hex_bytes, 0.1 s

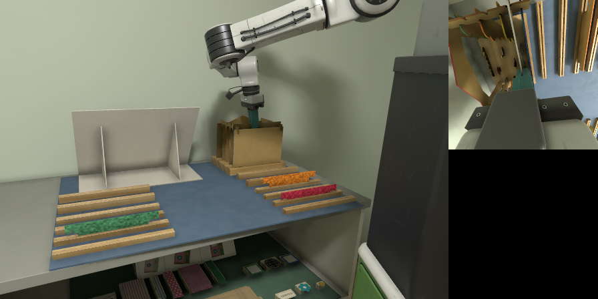R 125 232 1242, 15 99 7, 42 0 -91, 1. Base. Camera 427, 1 26 97, 100 -3 0

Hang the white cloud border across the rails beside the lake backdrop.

800800800800800800E9F800800800
